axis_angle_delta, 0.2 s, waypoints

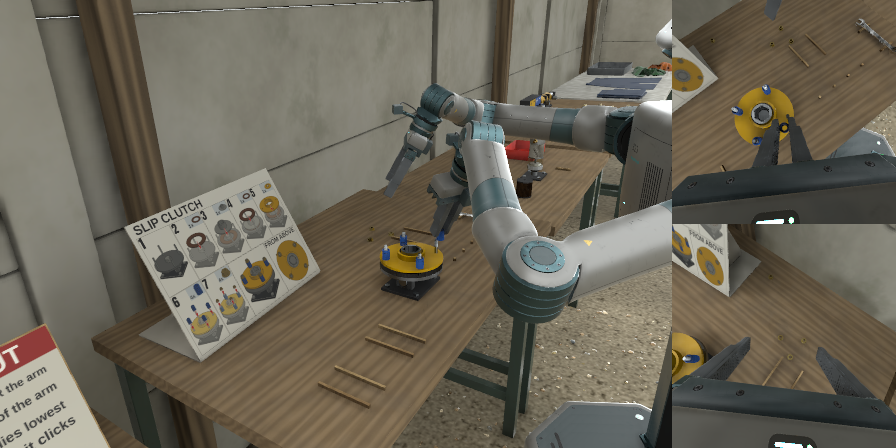R 674 -256 171, 48 -1 -88, -1 -100 0, 122. L 556 14 153, 25 -40 -88, -85 -52 0, 17. Base. Camera 646 1095 628, 13 -91 -39, -99 -11 -5

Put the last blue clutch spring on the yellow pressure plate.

right position: 0.0 0.0 0.0
left position: 0.1 -0.3 0.0; gripper: 0.0
base: 0.0 0.0 0.0
